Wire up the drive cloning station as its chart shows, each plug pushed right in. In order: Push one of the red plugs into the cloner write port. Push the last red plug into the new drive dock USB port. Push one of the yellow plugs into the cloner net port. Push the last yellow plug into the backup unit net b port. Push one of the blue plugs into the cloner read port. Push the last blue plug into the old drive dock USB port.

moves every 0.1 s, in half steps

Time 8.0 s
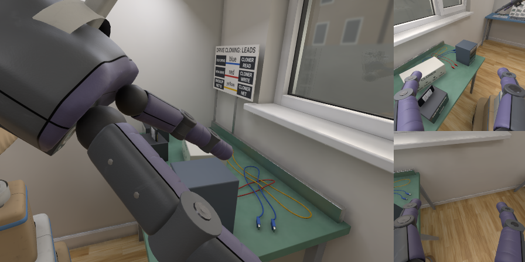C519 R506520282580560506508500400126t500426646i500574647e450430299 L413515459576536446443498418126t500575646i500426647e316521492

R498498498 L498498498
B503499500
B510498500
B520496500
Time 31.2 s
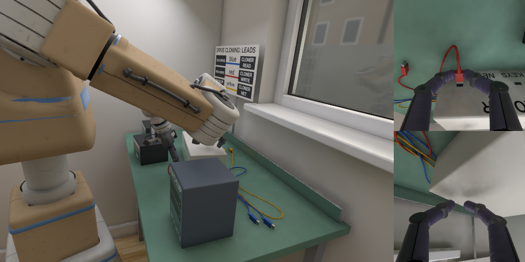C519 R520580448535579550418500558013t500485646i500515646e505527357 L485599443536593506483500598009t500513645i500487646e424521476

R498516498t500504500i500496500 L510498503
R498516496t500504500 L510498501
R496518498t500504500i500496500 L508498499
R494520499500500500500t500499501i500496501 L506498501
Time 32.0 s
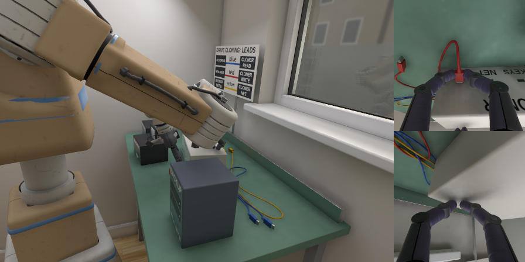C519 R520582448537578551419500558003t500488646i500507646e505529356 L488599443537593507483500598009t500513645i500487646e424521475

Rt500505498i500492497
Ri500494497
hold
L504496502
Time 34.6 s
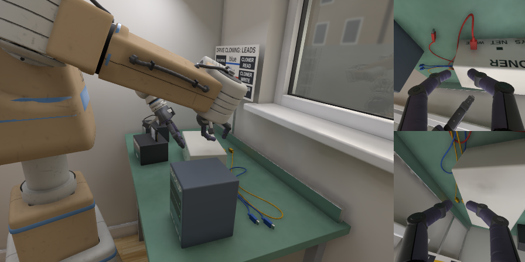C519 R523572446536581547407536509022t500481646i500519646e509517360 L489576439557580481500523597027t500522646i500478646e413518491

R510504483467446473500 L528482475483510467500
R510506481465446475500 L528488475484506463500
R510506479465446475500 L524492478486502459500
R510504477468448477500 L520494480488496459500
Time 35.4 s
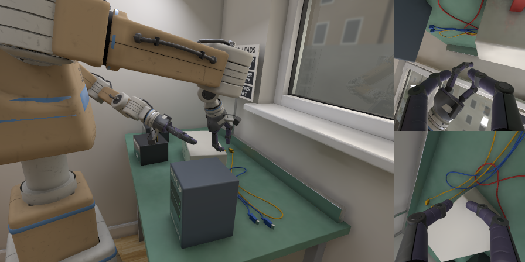C519 R528575437533589531447545428022t500481646i500519646e511506362 L498571431590537477511532594027t500522646i500478646e395539490

R511502467468452485500 L485482495501478470500
R509502465468452485500 L482482496500478474500
R507500469471456487500 L478482498496478482500
R507498471473462489500e499470510 L480482500495480486500
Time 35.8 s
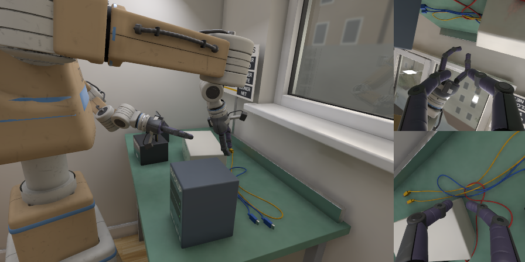C519 R530576430533592522480530407022t500481646i500519646e512502363 L494566432597523491501533594027t500522646i500478646e390548482

R506498475477470490500e499466510 L484486502493484491500
R504498480481476492500e499470508 L486488501491488493500
R500498484485482495500e497482508 L488490499491490495500
R501496486488486497500e495484511 L490492499494492497500
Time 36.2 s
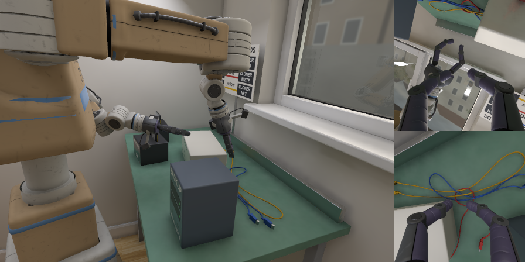C519 R532576426535592516498518402022t500481646i500519646e512496364 L492564432598518498495538592027t500522646i500478646e388552477

R499496488492488497500 L494494501496494498500
R499496492494490497500 L494494501496496498500
hold
hold
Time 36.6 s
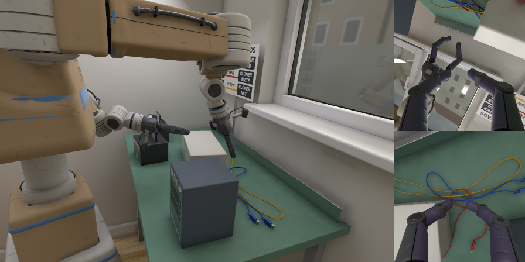C519 R532576424536592515504514401022t500481646i500519646e512494365 L491563433598517500493540591027t500522646i500478646e387553475

L498498498
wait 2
B498506496
B493516489
R494496501 B487527481
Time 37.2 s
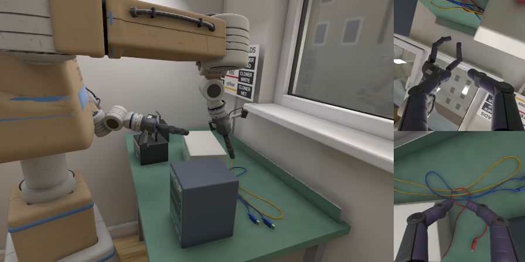C519 R531577424535592514503514401022t500481646i500519646e509494365 L491564432598518499494540591027t500522646i500478646e385553477

B483537473
B480544468
B477550464
B475555461
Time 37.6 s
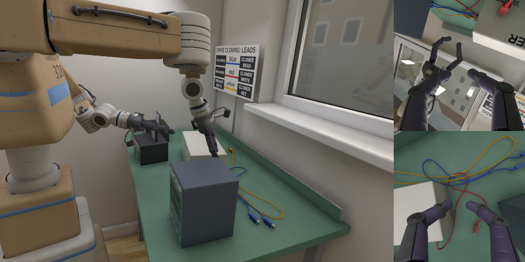C519 R518576423537592512495514401022t500481646i500519646e489494365 L478564434598518491502540592027t500522646i500478646e377553489

B476554462
B476554462
B478548466
B481541471
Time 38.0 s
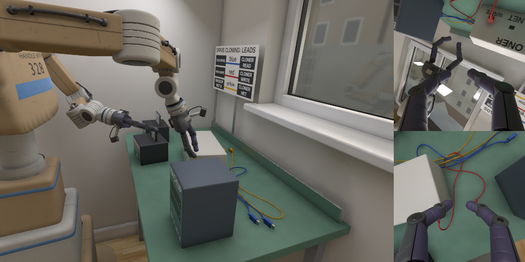C519 R498576423538592507483514403022t500481646i500519646e466494368 L461563439596517479513540591027t500522646i500478646e368553503

B485532478
B490521485
hold
hold
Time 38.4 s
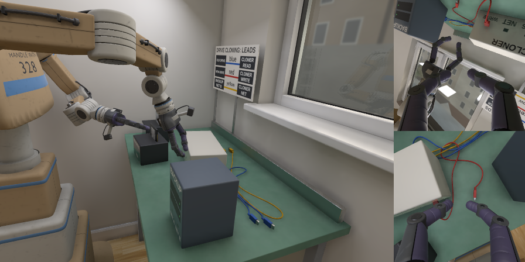C519 R491576423538592505478514404022t500481646i500519646e456494370 L454563442595517474517540590027t500522646i500478646e365553510

hold
hold
hold
R493512493498500502500 L496496500
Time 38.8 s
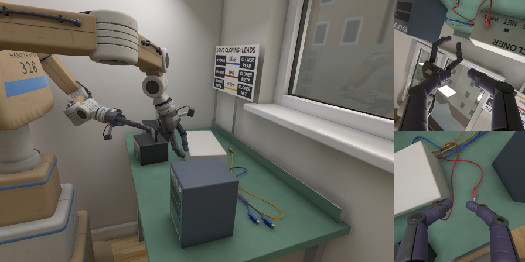C519 R491576423538592505478514404022t500481646i500519646e456494370 L454563441595517474517540590027t500522646i500478646e365553510

R491532485494498505500
R486546477490500505500
R481554474486500505500
R485554473484502504500
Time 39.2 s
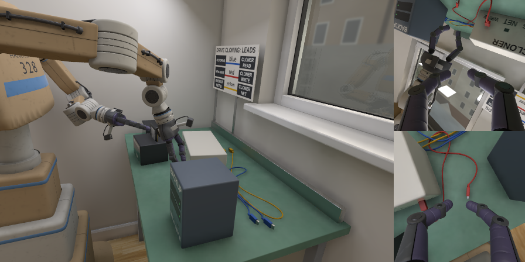C519 R489586418535594499478507403022t500481646i500519646e456499372 L455563441595518474517540590027t500522646i500478646e365553510

R490550477486502501500
R496540484492502501500
R503530492
R506522495
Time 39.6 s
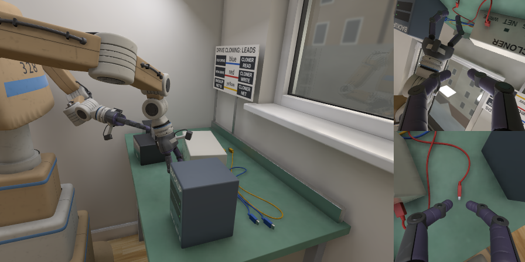C519 R489595415533594492477500403022t500481646i500519646e454504375 L454563441595517474517540590027t500522646i500478646e365553510

R506516497
R502508498
hold
hold
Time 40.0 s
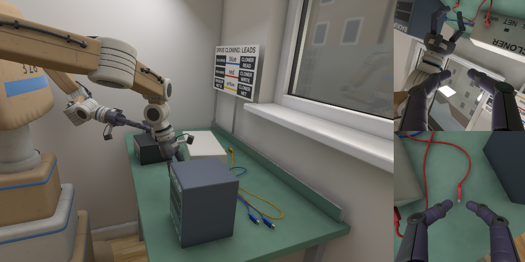C519 R490598415533594492477500403022t500481646i500519646e453506375 L454563441595517474517540590027t500522646i500478646e365553510

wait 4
L496498498
hold
hold
hold
R504512498498498500500 L498498500
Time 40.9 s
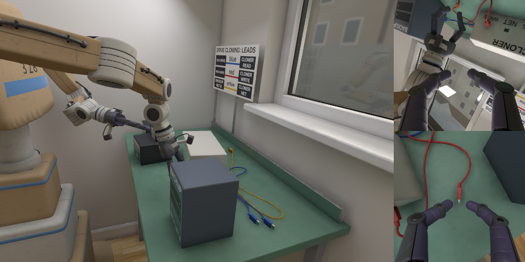C519 R490598415534594492477500403022t500481646i500519646e453506375 L454563441595517474517540590027t500522646i500478646e365553510

R510526497498494500500
R510528497
R508526497
R506520497
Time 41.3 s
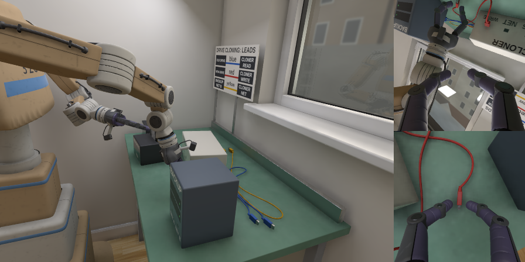C519 R492604414533594492479499402022t500481646i500519646e452510378 L454564441595517474517540590027t500522646i500478646e365553510

R504514498
R502508498
hold
R498498498
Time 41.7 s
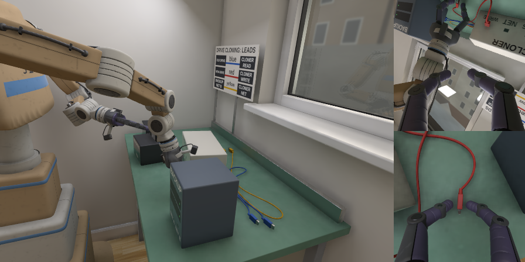C519 R493607414534594492479500402021t500481646i500519646e451511378 L454564441595517474517540590027t500522646i500478646e365553510

Rt500499500
Rt500505500i500495500
hold
Rt500505500
Rt500505500i500495500
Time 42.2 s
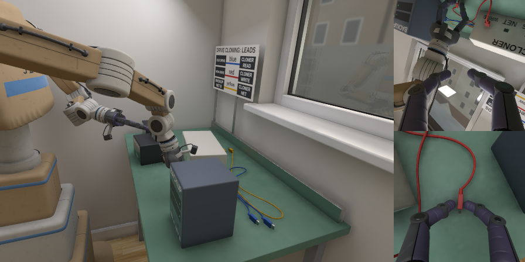C519 R493607414534594493479500402012t500486646i500515647e451511378 L454564441595517474517540590027t500522646i500478646e365553510

Rt500505500i500495500
Rt500505500i500495500
Rt500505500i500495500
Rt500505498i500493497
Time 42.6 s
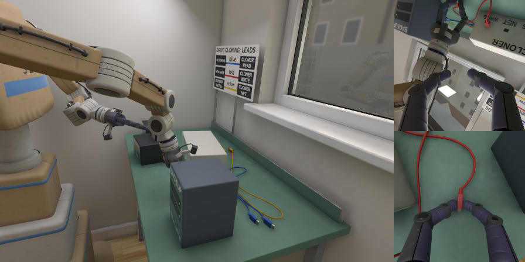C519 R493607414534594493479500402006t500489647i500512647e451511378 L454564441595517474517540590027t500522646i500478646e365553510

Rt500512494i500481491
Rt500519489i500471483
Rt500520488i500470482
Rt500515493i500477488
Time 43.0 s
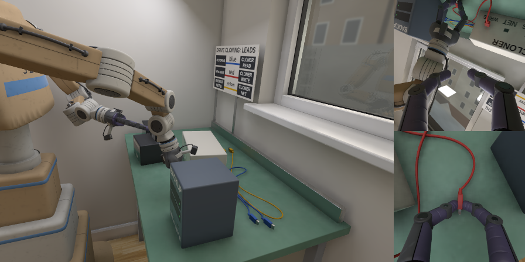C519 R493607414534594492479500402002t500491645i500510646e451511378 L454564441595517474517540590027t500522646i500478646e365553510

R498494498t500508497i500485494
R496480498 L498496500
R494462501t500509496 L498494500500498500500
R488450503506506503500 L496494502500496500500
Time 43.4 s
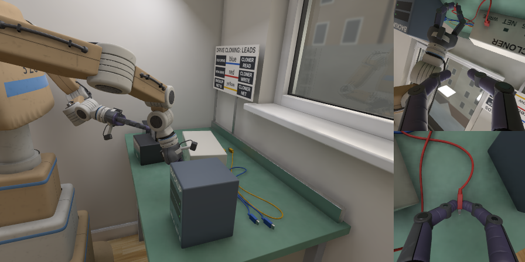C519 R492602415533594493479500402004t500490646i500510647e452509377 L454563442595518475516540590027t500522646i500478646e365553510

R485444507515516507500t500511495i500484492 L494494505500496500500
R483446512525530512500t500513494i500480490 L494492505500496500500
R484452520534540517500t500515493i500478488 L496492504500496498500
R482458524536546521500t500517491i500475486 L496492504500496498500
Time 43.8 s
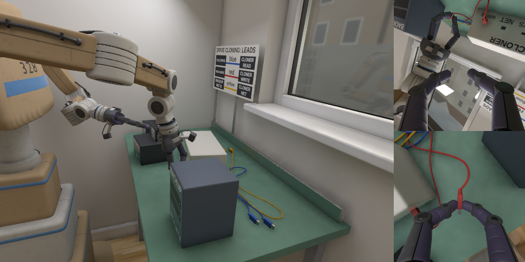C519 R489593417526597503460514409003t500490646i500510646e456504369 L454562443596517477514540590027t500522646i500478646e364554509

R481460528538550522500t500519490i500472484 L494492505502496498500
R481462530539552524500t500520489i500470482 L492492505
R481462528537554527500 L492492505504498498500
R479460528535554529500 L493492507506500497500
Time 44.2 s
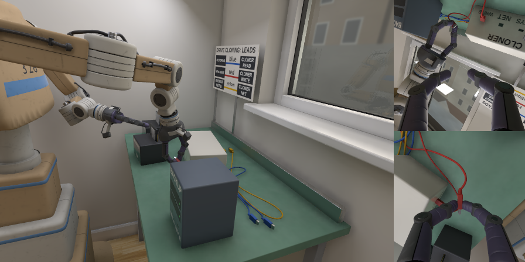C519 R485584425512596525422525443002t500491645i500510646e457504360 L453561444596516479513538592027t500522646i500478646e363554508

R477458530535554531500t500518491i500472485 L490490505506500495500
R477458528533550535500t500520489i500470482 L490490505508500495500
R475454529532550537500t500518491i500472485 L490490505508502495500
R472452527530548541500t500520489i500470482 L490490505508502495500
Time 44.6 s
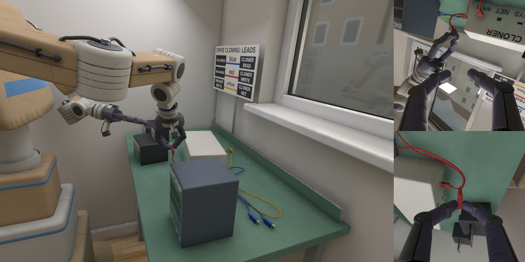C519 R480575432502589545402511481002t500491645i500510646e457507353 L451559445597515479515533593027t500522646i500478646e362554509

R470450527528546544500t500517491i500473485 L490490503508500495500
R470450523524542542500t500519490i500471483 L490490501502496498500
R470452521522538540500t500520489i500470482 L492490497496494500500
R474456519518532538500t500517491i500473485 L495490492488490503500
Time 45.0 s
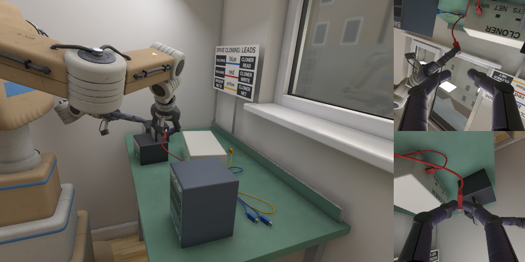C519 R474564437492579560402482511002t500491645i500510646e456511348 L450558445597514482512533594027t500522646i500478646e361555508

R477462516515526535500t500519490i500471483 L499492488482488506500
R481470512513520527500t500513494i500478489 L501494488480486506500
R485474507510516521500t500509496i500485493 L505494489484488506500
R487478507506510518500t500510496i500484493 L509496493490494505500
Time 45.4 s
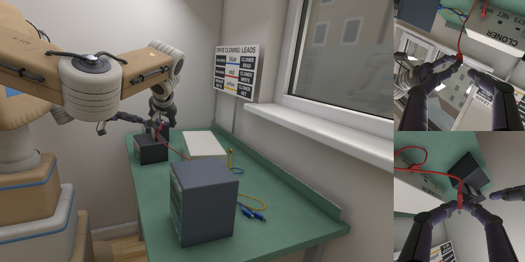C519 R471558439487572568410462523003t500490646i500510646e455514345 L451557443598516489503545589027t500522646i500478646e361558499

R489482507505508514500t500509496i500485493 L516498496
R491484507505506512500 L518500498
R492488503503506510500 L516500500
L508500501
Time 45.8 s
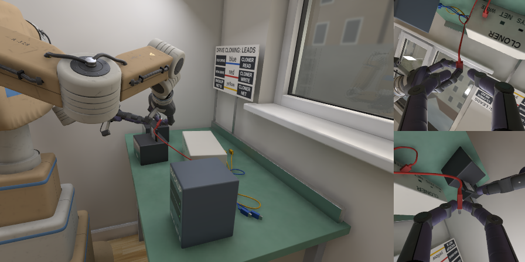C519 R469556440484569571415454526003t500490646i500510646e454514345 L455558442598517489502545589027t500522646i500478646e363557498

R494496503
hold
hold
hold
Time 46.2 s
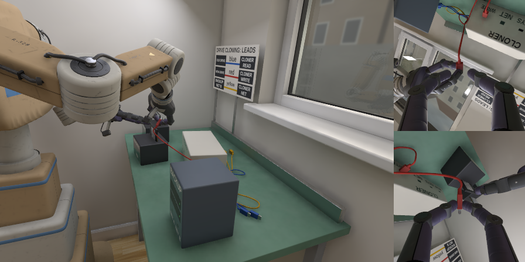C519 R469556441484569571415454526003t500490646i500510646e454514345 L455558442598517489503545589027t500522646i500478646e363557498

hold
hold
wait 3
R496498500
hold
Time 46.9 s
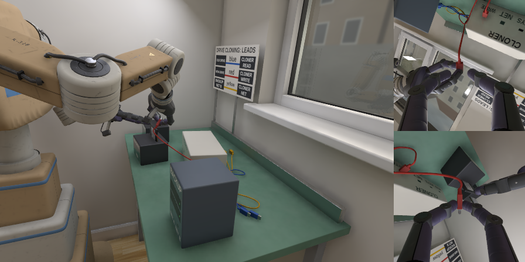C519 R469556441484569571415454525003t500490646i500510646e454514345 L455558442598517489503545589027t500522646i500478646e364557498

L498498500
L512500497502498496500
L528504495503496494500
L534504495504498496500e527490491
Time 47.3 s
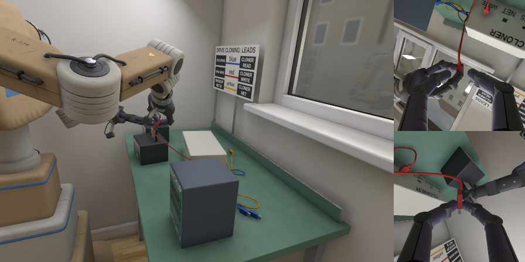C519 R469556440484569571415454526003t500490646i500510646e454514345 L460559442599514491502544590027t500522646i500478646e365557496

L532502497502500498500
L526502498
L520500498
L510498499
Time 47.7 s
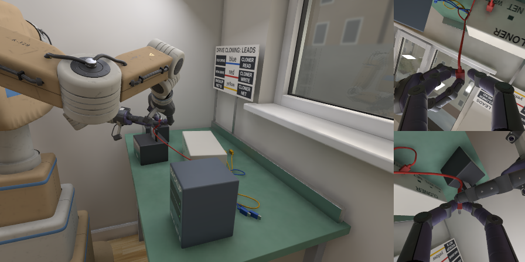C519 R469556441484569571415454525003t500490646i500510646e454515345 L465559441599514491503543590027t500522646i500478646e369555495

hold
hold
hold
L496498500
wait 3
L496498502t500495500i500505500
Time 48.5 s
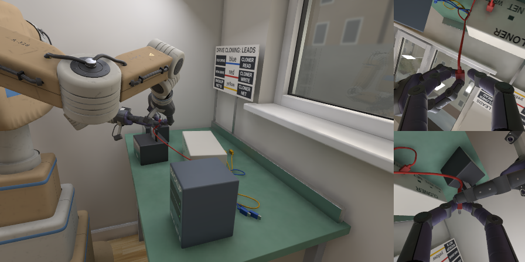C519 R469556440484569571415454525003t500490646i500510646e454515345 L465560441599514490503543590027t500522646i500478646e369555495

hold
Lt500495500
Lt500495500i500505500
Lt500495500i500505500
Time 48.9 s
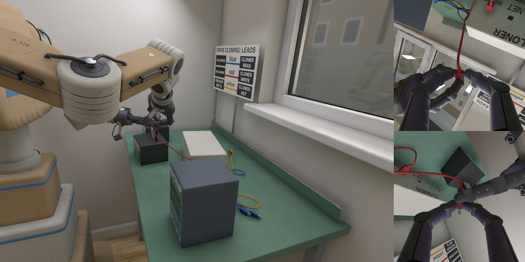C519 R469556440484569571415454525003t500490646i500510646e454515345 L465560441599514490503543590015t500516646i500484646e369555495

Lt500495500
Lt500497499i500503499
Lt500488494i500518492
Lt500479489i500531483
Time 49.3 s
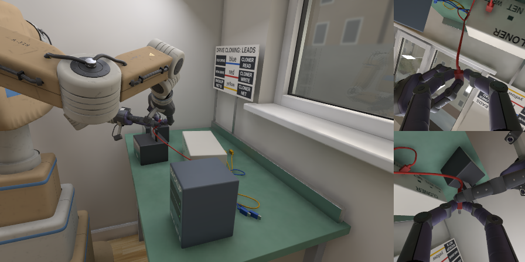C519 R469556440484569571415454525003t500490646i500510646e454515345 L465560441599514490503543590012t500514646i500485647e369555495

Lt500474485i500537477
Lt500475486i500536478
L496496500
hold
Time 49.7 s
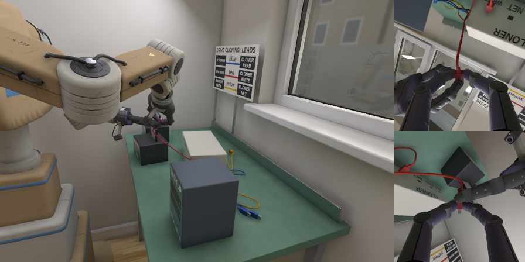C519 R469556440484569571415454525003t500490646i500510646e454515345 L465560441599514490503543590009t500512645i500487646e369555495

hold
Rt500508497i500487495
Rt500503499i500495498
Rt500499500i500501500
Rt500497500i500503500
Rt500495500i500504500
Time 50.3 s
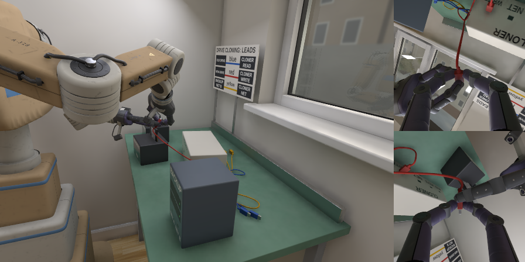C519 R469556440484569571415454525008t500488646i500513647e454515345 L465560441599514490503543590009t500512645i500487646e369555495

Rt500491500i500508500
Rt500493500
Rt500496500i500504500
R496496500
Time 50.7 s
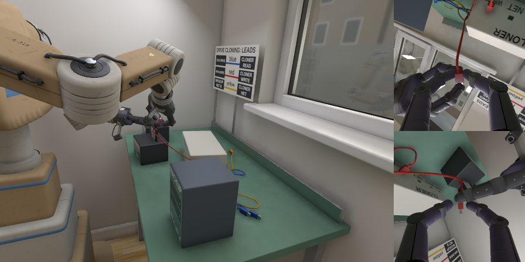C519 R469556440484569571415454525022t500481646i500519647e454515345 L465560441599514490503543590009t500512645i500486646e369555495

R499488492
R502476480
R503466470e503474474
R505462465e503468468 L496498500500500502500
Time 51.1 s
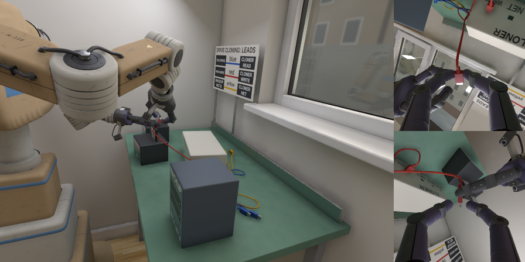C519 R470552437484569571415455526022t500481646i500519647e455512341 L465560441599514490503543590009t500512645i500486646e369555495

R500470478e502476480 L488506503499502508500
R491486495502502502500e501492492 L480516506500504516500
R484504518501502506500 L469526509500504526500
R475520535499504506500 L459536510501504534500
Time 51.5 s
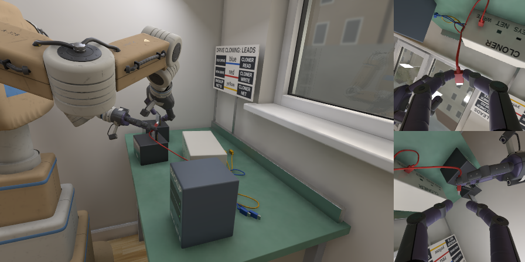C519 R468550436484568571416452526022t500481646i500519647e455509339 L461565442595528488498543590009t500512645i500486646e368555498

R465534552497506508500 L445546511504506544500
R458544562495508509500 L433554512511506551500
R451552571491508509500 L423558517517506555500e498498516
R447556575489510509500 L416560524522506558500e499498512
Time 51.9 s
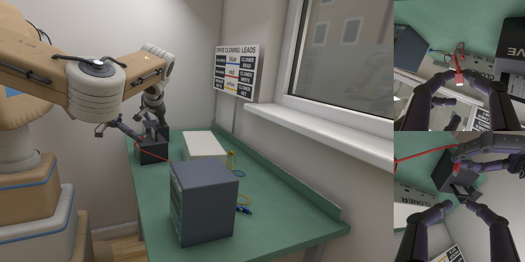C519 R459560449483571569421448533022t500481646i500519647e454515349 L446578445578562488488533594009t500512645i500486646e365555503

R445558578486512505500 L417560532522502558500
R449554575488514501500 L425556539519494554500
R456546564490512499500 L442550544517486547500
R463538556494512497500 L458542548514482539500
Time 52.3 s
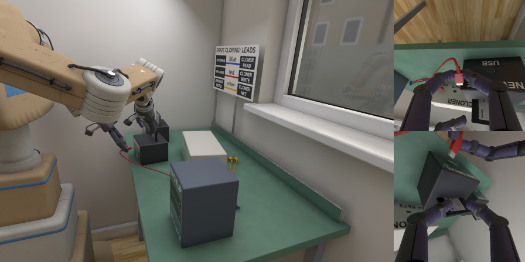C519 R451571463486576564425450543022t500481646i500519647e451521365 L433590453554584499476516596009t500512645i500486646e366554504

R474530545495510494500 L474534545511480529500
R481522536495508492500 L484526540508482521500
R485516528495506492500 L489518533507484515500
R488512523497506494500 L491514529505486514500
